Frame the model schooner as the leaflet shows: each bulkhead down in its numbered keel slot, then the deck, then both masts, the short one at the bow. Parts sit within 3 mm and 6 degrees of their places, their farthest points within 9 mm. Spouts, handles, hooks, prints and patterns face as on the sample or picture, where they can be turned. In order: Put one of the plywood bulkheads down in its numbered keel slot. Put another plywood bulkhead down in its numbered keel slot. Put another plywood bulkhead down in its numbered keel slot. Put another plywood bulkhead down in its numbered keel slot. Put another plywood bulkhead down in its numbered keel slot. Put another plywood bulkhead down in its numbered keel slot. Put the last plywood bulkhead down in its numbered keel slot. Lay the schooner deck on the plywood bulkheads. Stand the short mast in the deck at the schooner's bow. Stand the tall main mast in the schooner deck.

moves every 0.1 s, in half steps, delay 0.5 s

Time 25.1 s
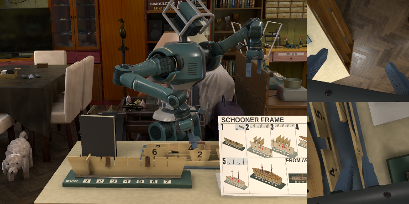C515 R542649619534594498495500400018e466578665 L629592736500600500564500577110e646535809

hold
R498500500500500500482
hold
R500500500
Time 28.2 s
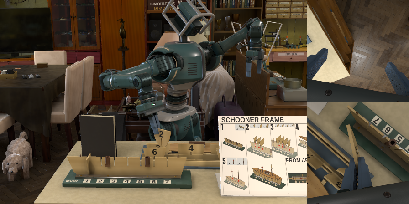C515 R499628607524594476430500428004e446588685 L629592736500600500564500577110e646535809

R421496480500538502500e496504507
R421494480500538502500e499506504
R421494480500538500500
R422496480500538500500
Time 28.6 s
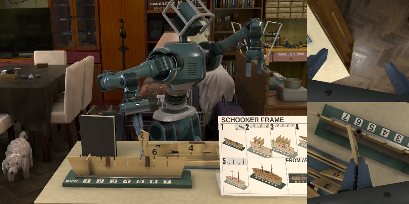C515 R481626603516594470413500452004e444589688 L629592736500600499564500577110e646535809

R428504484500534502500
R442512485500528502500
R463522491500518500500
R481526495500508500500
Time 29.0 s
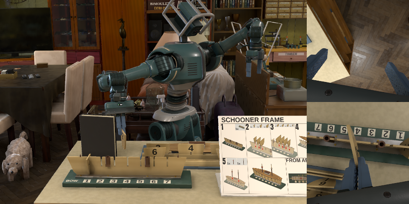C515 R464625599506594466402499478004e443590689 L629592736500600500564500577110e646535809

R492518498
hold
hold
hold
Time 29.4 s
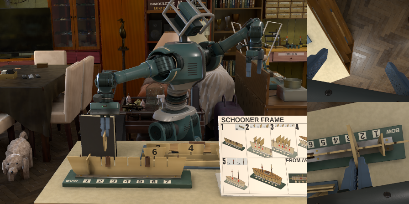C515 R450627595498594466400499502004e443588688 L629592736500600499564500577110e646535809

R500508500500502500500
R499518498e502510500
R498522500
R500520500
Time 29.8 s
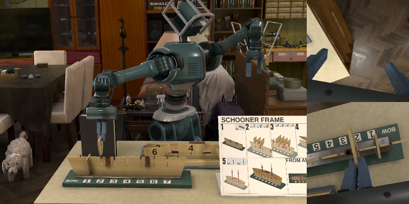C515 R448630595498594466400499503004e443589689 L629592736500600500564500577110e646535809

R500522500
R498530500
R498532500
R500528500
R500518500
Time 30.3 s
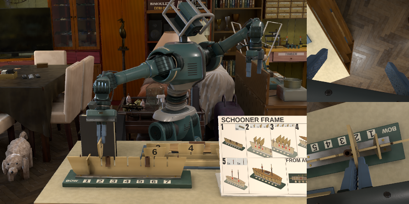C515 R448633595497594465400499504004e443590689 L629592736500600500564500577110e646535809

R498510500
hold
hold
R500514500500502502500
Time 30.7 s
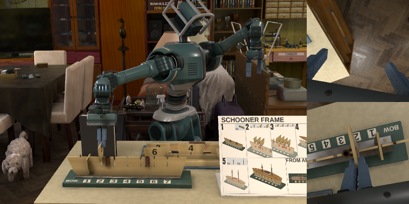C515 R448638595497594465400499504004e443590689 L629592736500600499564500577110e646535809

R498524500
R498530500
R498532500502500500500
R498534500
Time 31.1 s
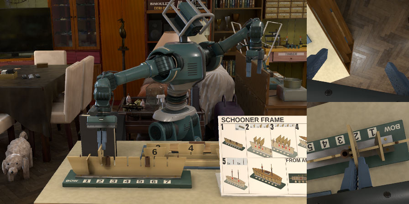C515 R448639595498594465400499504004e443590689 L629592736500600499564500577110e646535809

R498536500e504512499
R498534500e503508497
R498530500e502504499
R498520500
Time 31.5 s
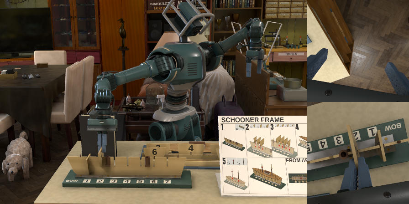C515 R448643595497594465400498505004e443591689 L629592736500600499564500577110e646535809

hold
hold
hold
R498506500
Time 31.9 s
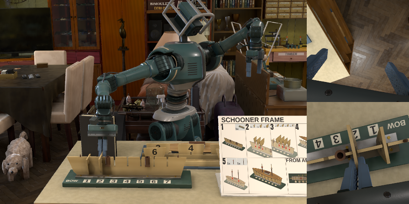C515 R448649595496594465400498505004e444592689 L629592736500600499564500577110e646535809

R500502500500500500500
R500500500
R500500500500500500511
hold
hold
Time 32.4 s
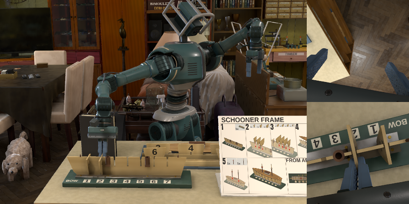C515 R448650595496594465400498505004e444592689 L629592736500600499564500577110e646535809

hold
hold
hold
R500482500
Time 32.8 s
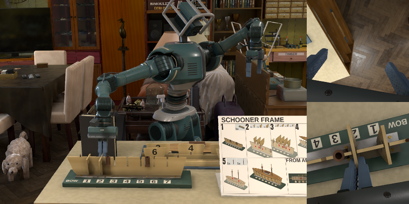C515 R448650595496594465400498505009e443592689 L629592736500600500564500577110e646535809

R500460500
R501442502500498500500
R505438505500496500503e497496503
R510454509500490500500
R519476513500484500500
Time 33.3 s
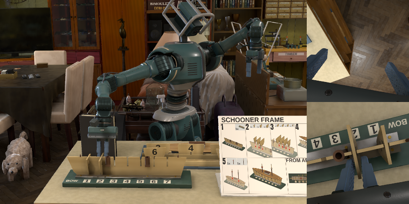C515 R448648595496594465400498505015e443592689 L629592735500600500564500577110e646535809

R529492524500476500500
R536498530500470498500
R541502533500464498500
R543504534500464500500e490512522
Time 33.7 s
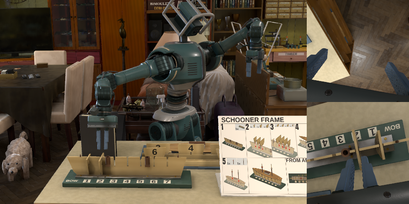C515 R449637596498593465400498501018e443591690 L629592736500600500564500577110e646535809

R542504536500464500500e493516521
R542502536500464498500e493512519
R542502536500462498500e494508517
R541504535500464500500e494506517
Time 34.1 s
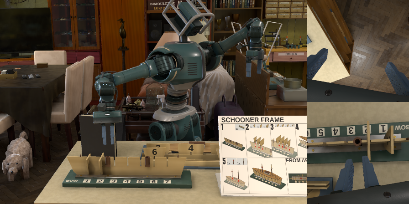C515 R457636602506594465402499480018e440592695 L629592736500600500564500577110e646535809

R542502536500464500500e497508512
R542504536500464498500
R542504536500464498500
R540504537502464500500
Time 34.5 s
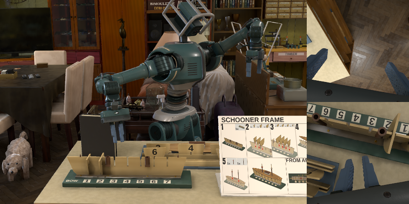C515 R466636609515594468411499454018e439594699 L629592736500600500564500577110e646535809

R540502537502464500500
R540502537500464498500e499504506
R542502538500462498500e501510504
R540502537500464500500
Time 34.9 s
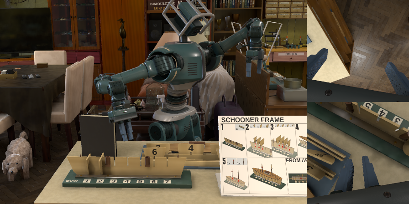C515 R475637617523594473427499432018e438596702 L629592736500600500564500577110e646535809

R540502537500464500500
R540504537500464500500
R542504538502464500500
R540504537502464500500e504502491
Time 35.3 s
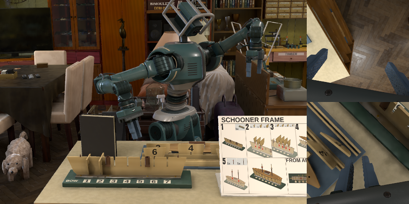C515 R484638625529594481448499415018e437596704 L629592736500600500564500577110e646535809

R535508532500468498500
R528514526500474498500
R518520517500482500500
R508524508500492500500
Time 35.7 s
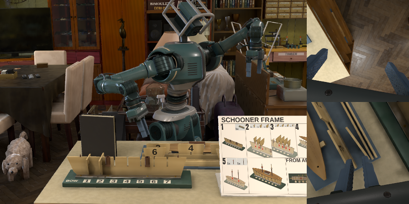C515 R493639633533594490473500404018e437595703 L629592736500600500564500577110e646535809

R503516503500498500500
hold
hold
hold
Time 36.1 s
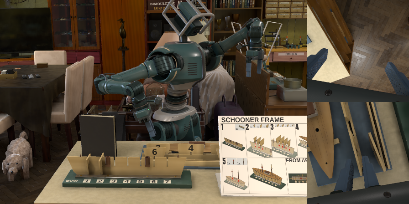C515 R499641639534594497492500400018e438596702 L629592736500600500564500577110e646535809

R494514500
R490530499500500502500
R492542500e501510504
R496546501
R498542500
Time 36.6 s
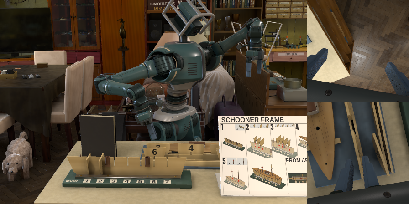C515 R500643639534594498493500400018e438595702 L629592736500600500564500577110e646535809

R500530500
R500516500
hold
hold
